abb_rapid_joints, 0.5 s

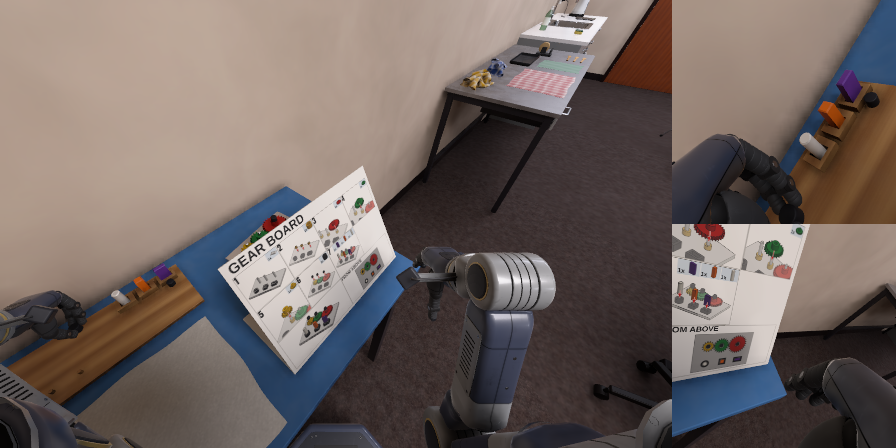R joints -9 18 6 135 -4 -115 0, 387 -181 1010, 0 0 -100, 100 0 0, 96, tips 15 -12 123, 21 106 124, 4 106 125, -13 107 122, -28 104 102. L joints 78 26 -15 102 30 -95 -31, 330 548 944, 0 1 -100, -94 -35 -1, 11, tips 15 -33 124, 24 -58 125, 6 -60 125, -10 -42 56, -22 -42 51. Torso joints 615. Base. Head 0 46. Camera 113 1 1477, 70 0 -72, 0 -100 0
T_ROB_R: MoveAbsJ [-9.3,17.5,5.8,134.9,-4.1,-115.3,0.2], vmax, fine, tool0;
T_ROB_R: g_MoveTo 96.0;
T_ROB_R: Set_thumb [15.0,-12.0,123.1];
T_ROB_R: Set_index [21.1,105.6,124.2];
T_ROB_R: Set_middle [3.9,106.3,125.3];
T_ROB_R: Set_ring [-12.5,106.7,121.6];
T_ROB_R: Set_little [-28.1,104.3,102.2];
T_ROB_L: MoveAbsJ [78.2,26.0,-15.1,101.7,30.4,-95.2,-30.7], vmax, fine, tool0;
T_ROB_L: g_MoveTo 11.0;
T_ROB_L: Set_thumb [15.3,-33.0,123.9];
T_ROB_L: Set_index [24.0,-58.0,125.4];
T_ROB_L: Set_middle [6.4,-60.1,125.0];
T_ROB_L: Set_ring [-10.3,-42.0,56.1];
T_ROB_L: Set_little [-21.9,-41.7,51.1];
Set_torso [614.7];
Set_base [0.0,0.0,0.0];
Set_head [0.1,45.8];

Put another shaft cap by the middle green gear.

T_ROB_L: MoveAbsJ [66.1,23.7,-21.1,106.8,24.4,-93.7,-18.5], vmax, fine, tool0;
T_ROB_L: g_MoveTo 0.0;
T_ROB_L: Set_thumb [16.2,-44.6,120.4];
T_ROB_L: Set_index [22.6,-52.3,123.4];
T_ROB_L: Set_middle [6.1,-53.6,122.4];
T_ROB_L: Set_ring [-10.0,-41.8,56.2];
T_ROB_L: Set_little [-21.3,-41.2,51.5];
